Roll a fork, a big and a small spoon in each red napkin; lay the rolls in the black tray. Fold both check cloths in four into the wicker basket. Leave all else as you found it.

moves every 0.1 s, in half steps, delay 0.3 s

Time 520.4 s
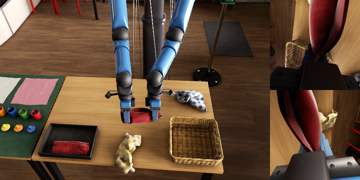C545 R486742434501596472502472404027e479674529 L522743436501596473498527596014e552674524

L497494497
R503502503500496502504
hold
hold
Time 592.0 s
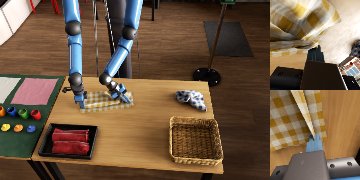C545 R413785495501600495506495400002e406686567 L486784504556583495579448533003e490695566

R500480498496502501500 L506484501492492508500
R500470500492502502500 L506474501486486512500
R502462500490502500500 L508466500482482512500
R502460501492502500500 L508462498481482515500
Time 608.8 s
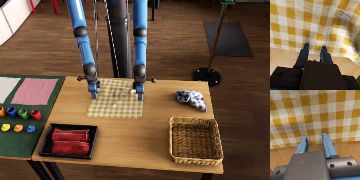C545 R429787521500600499495499400039e407711597 L504788517500600500506500600033e507713595

R500502500500500500494 L498506500500500500494
hold
R500502500 L500506502500500500497
R500504500
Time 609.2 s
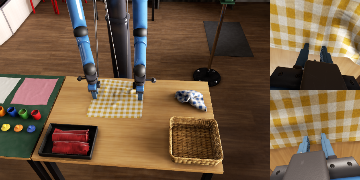C545 R429787521500600499495499400027e407711597 L504788517500600500506500600027e507713595

R500504498500500500493 L500506502500500500496
R500506500
R500504500 L500506500502500500497
hold
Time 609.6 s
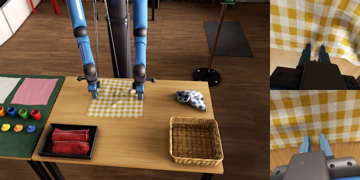C545 R429787522500600499495499400020e407711597 L504788517500600499506501600021e507713595

R500504498500500500494 L500508500500500500496
hold
R500504500500500500497 L500506502500500500497
hold
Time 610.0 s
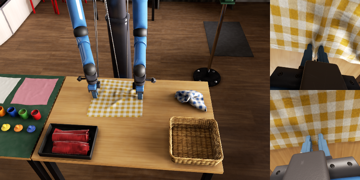C545 R429787522500600499495499400014e407711597 L504788517500600500506500600014e507713595

R500502498500500500497 L500506502500500502497
hold
R500504500500500500495 L500504500502500500495
hold
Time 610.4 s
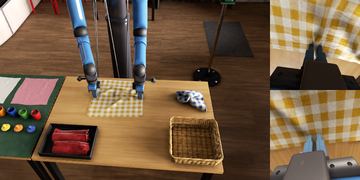C545 R429787522500600499495499400007e407711597 L504788517500600500506500600007e507713595

R500502500 L500506500
hold
hold
R500504500
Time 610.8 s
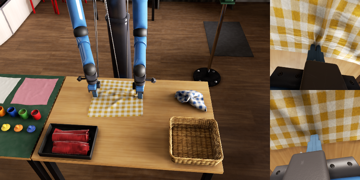C545 R429787522500600499495499400000e407711597 L504788517500600500506500600003e507713595

hold
L500504502
hold
L500506502500500500500
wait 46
R500496498502500500524
R501488496502502500540
R502488493500502500540
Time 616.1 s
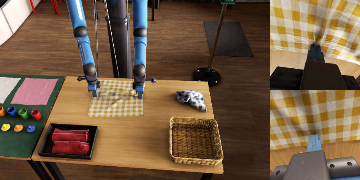C545 R429787522500600499495499400000e407711597 L504788517500600500506500600003e507713595

R503496495500500500540
R501502498500500500540
R501504498500500500536
hold
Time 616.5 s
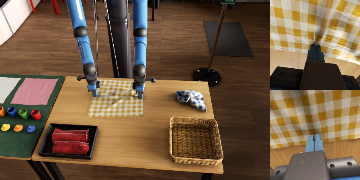C545 R429786521500600500495500400019e407711596 L504788517500600500506500600003e507713595

hold
R500500500
hold
hold
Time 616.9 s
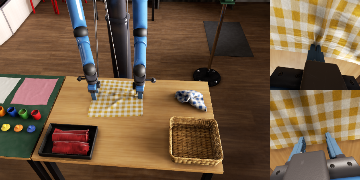C545 R430786521500600500495500400055e408711595 L504788517500600500506500600003e507713595

R500504500
R500506500
R500506498
R500504498500500500494
R500504500
R500506500
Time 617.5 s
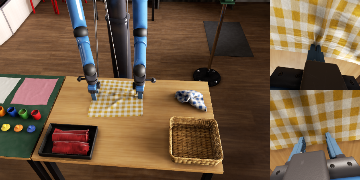C545 R429787521500600500495500400055e408711595 L504788517500600500506500600003e507713595

R500508500
hold
R500506500
R500506500500500500495
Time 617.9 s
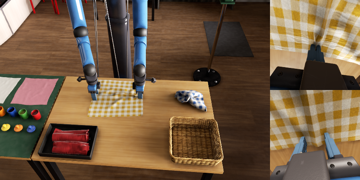C545 R429787521500600500495500400049e408711595 L504788517500600499506501600003e507713595

hold
R500506502500500500497
hold
R500506500500500500497
hold
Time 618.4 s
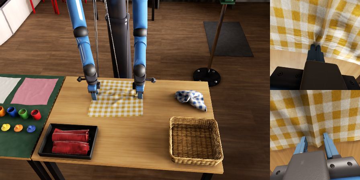C545 R429787520500600500495500400041e408711595 L504788517500600500506500600003e507713595

R500508500502500500497
hold
R500506502500500500497
hold
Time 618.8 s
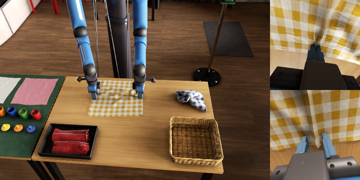C545 R430787520500600500495500400039e408711595 L504788517500600500506500600003e507713595

R500506502500500500494
hold
R500508502
hold
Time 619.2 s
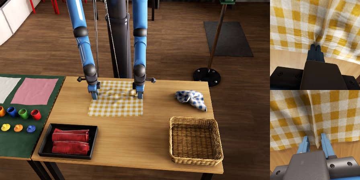C545 R430787520500600500495500400033e408711595 L504788517500600500506500600003e507713595

R499508502502500500495
hold
R498508500500500500494
hold
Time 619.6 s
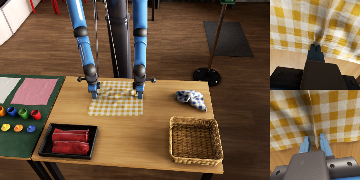C545 R430787520500600500495500400023e408711595 L504788517500600500506500600003e507713595

R500508502500500500494
hold
R498508500502500500496
hold
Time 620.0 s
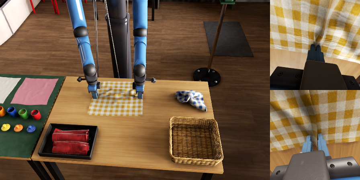C545 R430787520500600500495500400013e408711595 L504788517500600500506500600003e507713595

R500506502500500500497
hold
hold
hold
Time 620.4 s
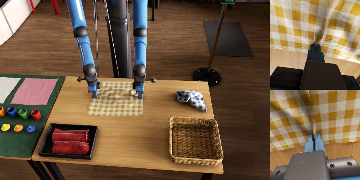C545 R430787520500600500495500400003e408710595 L504788517500600500506500600003e507713595

hold
R499508502
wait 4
R500506502
hold
hold
R499508502
hold
hold
hold
R499506502
hold
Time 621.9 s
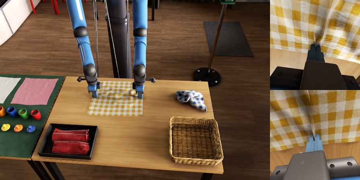C545 R430787520500600500495500400003e408711595 L504788517500600500506500600003e507713595

R500508502
hold
hold
hold
R499506502
hold
hold
R499508502
hold
hold
hold
R500506502
hold
hold
hold
R499508502
hold
R499506502
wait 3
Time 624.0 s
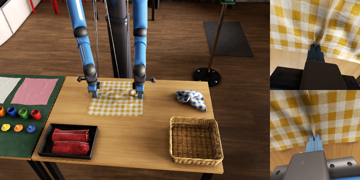C545 R430787520500600500495500400003e408711595 L504788517500600500506500600003e507713595

R500508502
hold
hold
R499506502
hold
hold
R499508502
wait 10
R499506502
hold
hold
R499492502 L500492500500500500500
R499474504498502500500 L500474500498502500500
R500454502496502499500 L500454498496502501500
R499444504496500499500 L498442499496500499500
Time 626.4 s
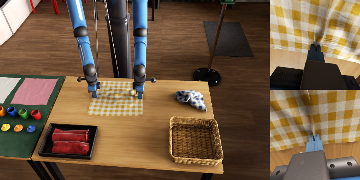C545 R429787520500600500495500400003e408711595 L504787517500600500506500600003e507713595

R497440505496502501500 L495440497496500499500
R497442505496502501500 L497442495494502499500
R497446503494504501500 L496446493494504501500
R496446501492506502500 L493448489494504501500
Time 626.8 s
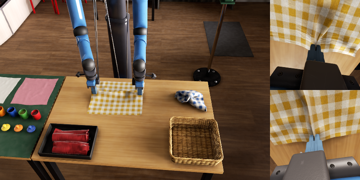C545 R429775521500600497493497400003e406712600 L504775516500600496507504600003e507713598

R494446501492508500500 L490446486492508500500
R490446502490510500500 L487444480490510500500
R484444502488512503500 L481444472488512503500
R480444503488514503500 L473442465486516503500
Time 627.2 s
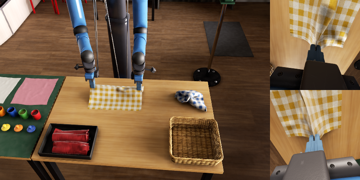C545 R428763522499600491489491401003e405712603 L502763514499600491511509599003e507713599

R478448503488518503500 L467446458486518503500
R474452504488520503500 L464452453488518503500
R474462504488520503500 L462462452488520503500
R474474502488520503500 L462472454488520503500
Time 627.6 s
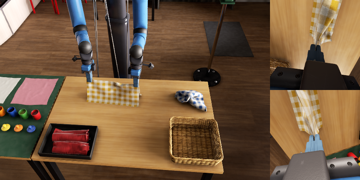C545 R425752522496598483480483404003e405713606 L497752508496598483520518596003e507713596

R474484502490520502500 L460484454490520502500
R474492502494520501500 L460492454492520502500
R475496500496518501500 L458496455494520501500
R477498497497518503500 L454498455496520501500
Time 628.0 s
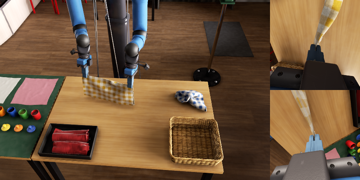C545 R419744523491596475466474410003e403713610 L489744497491597475534526590003e506713588

R474498494499520502500 L452498454496520501500
R471498492498520500500 L449498452499518502500
R471498491500518500500 L447496451500518502500
R471500491500518500500 L445496450500518500500
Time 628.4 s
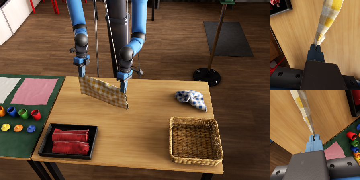C545 R413743523486596474453471417003e403713612 L479743487486596474547530583003e504712578

R471500489500518500500 L443498450500518500500
R470498487502518501500 L441498450500518500500
R474498488502516501500 L446498453500516500500
R477500489500514500500 L451498458500514500500
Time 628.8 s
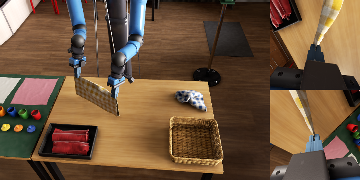C545 R407743521482596476442470424003e403713610 L466743476483596476558530576003e499709566

R482500492498510500500 L464498470500510500500
R488498495498506500500 L475498481498508500500
R493498498500504500500 L487498491
L497498497
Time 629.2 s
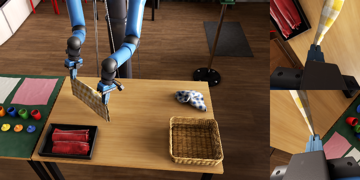C545 R401743519480596479433471431003e403713606 L454743467480596479567529569003e493704554

hold
hold
hold
hold
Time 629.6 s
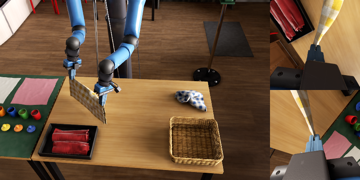C545 R400743518479596480432471433003e403713605 L452743465479596479568530567003e491702551

hold
hold
hold
hold
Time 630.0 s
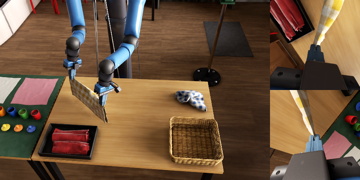C545 R400743518479596480432471433003e403713605 L452743465479596479568530567003e491702551

hold
hold
hold
hold
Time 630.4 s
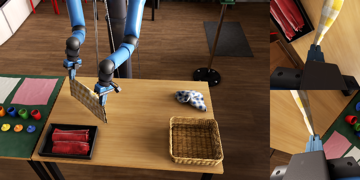C545 R400743518479596480432471433003e403713605 L452743465479596479568530567003e491702551

hold
hold
hold
hold
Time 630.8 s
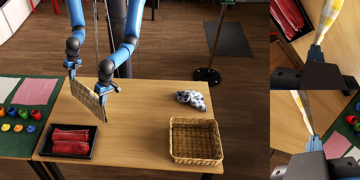C545 R400743518479596480432471433003e403713605 L452743465479596479568530567003e491702551

hold
hold
hold
hold
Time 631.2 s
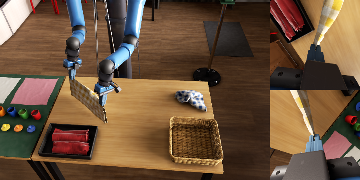C545 R400743518479596480432471433003e403713605 L452743465479596479568530567003e491702551

hold
hold
hold
L500500502
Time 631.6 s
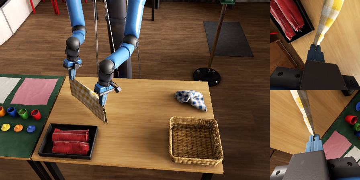C545 R400743518479596480432471433003e403713605 L452743465479596479568530567003e491702551

R503506503 L503506503
R506516507 L506514507
R511522512 L511522510
R514526515 L514526515
R517526519 L517528519
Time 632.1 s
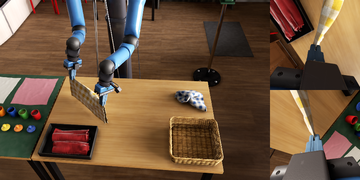C545 R400744518479596480432471433003e403713606 L452744465479596479568530567003e491702551

R520524522 L520524522
R525522527 L525520527
R530520532 L530520530
R533518533 L533520533
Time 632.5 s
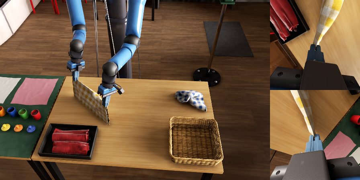C545 R404750522479596480432471433003e403713610 L456750469479596479568530567003e493704555

R533520533 L533520535
R532522531 L533522533
R530526532 L532526529
R528532530 L527532528
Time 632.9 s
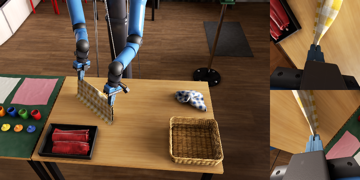C545 R411755529479596479432470433003e401713617 L463755476479595479568530567003e498709565

R525536529 L525536527
R525538527 L527540526
R527540526 L527542528
R527542526 L525540527
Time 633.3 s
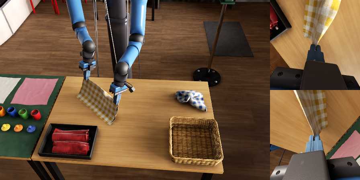C545 R417761535479596479432470433003e400713620 L469761482479595479568530567003e501711571

R525542529 L525540527
R525540529 L527540528
R527536528 L527538528
R527536528 L527538528
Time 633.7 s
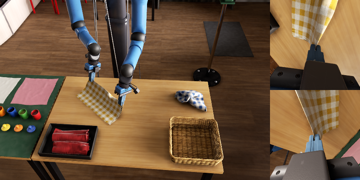C545 R424771542479596479432470433003e397713624 L476771489479595479568530567003e504712579

R527536528 L527536528
R525532527 L527532526
R522528523 L522528523
R517520519 L517522519
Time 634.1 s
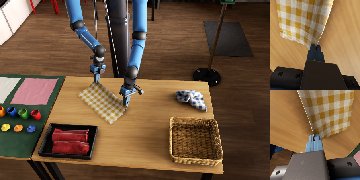C545 R429779547479596479432470433003e396713624 L482779494479596479568530567003e505713584

R513512511 L511514512
R507506504 L506506507
R502502501
hold
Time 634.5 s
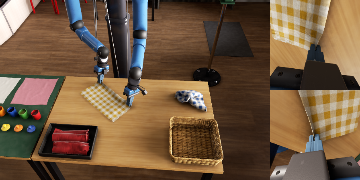C545 R434785552479596479432470433003e395713623 L486785499479595479568530567003e506713589

hold
R500496500500500500521 L500496500500500500521
R500492500 L500492500
hold
R500496500500500500522 L500496500500500500522
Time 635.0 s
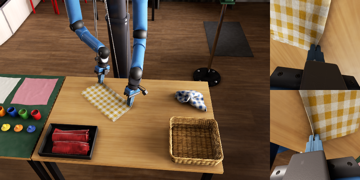C545 R435785552479596480432471433003e395713623 L487785499479596479568530567003e506713590

R496484499501498498500 L505484503502498500500
R494468499503496497515 L512468505503496497506
R493456498505494497500 L513456509505494495500
R492452494507490494500 L510452514507492494503
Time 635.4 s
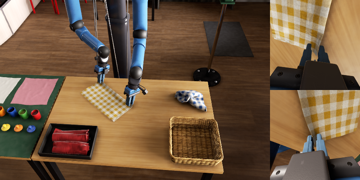C545 R434783552480596480432471432025e395713624 L487783499480596479568529568025e506713590

R493462487507484494500 L506460517509486494500
R495474481507478494506 L500474518509478494504
R498482467509470494500 L488484519509468494500
R499488455509460496504 L477490522509460496504
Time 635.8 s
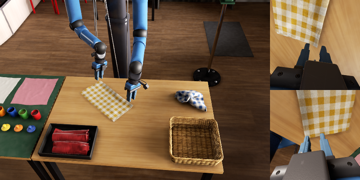C545 R433774551485597483436477427027e394713625 L489774501484597482565524572030e506713591

R501492442510452498500 L463492525509452496500
R503494434510446498504 L455494527511446495504
R504496431509442496500 L451496528510442498500
R504496433510440498504 L453498528508440500504
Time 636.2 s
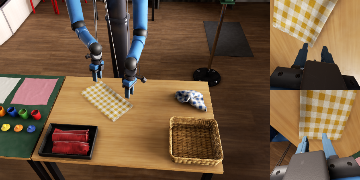C545 R432770543493599486456484411037e398713623 L486771506493599485544516588038e507713593

R505498437508442500500 L457500527508442500500
R506500441506444501504 L461502528509444502503
R507502443504446501500 L463502527507446502500
R507504445504448501503 L465504527505448503504
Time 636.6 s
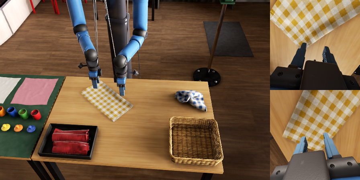C545 R433770526500600493504493400045e405713605 L474770514501600492496508600046e506713592

R509506444502450501500 L465508525505450503500
R511508444503452503503 L465510527505452503500
R511510450503458503500 L469510524503458503500
R508508457502464501500 L474510521503464503504
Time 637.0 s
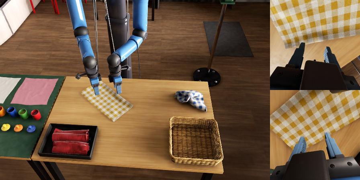C545 R434771513502600497543497410052e409709591 L467771520502600496457504590053e506713591

R507506468502472501500 L479508515503472503500
R505504478500480500500 L486504510502480501500
L493502506
R500500500500498500500 L499500502500498502500
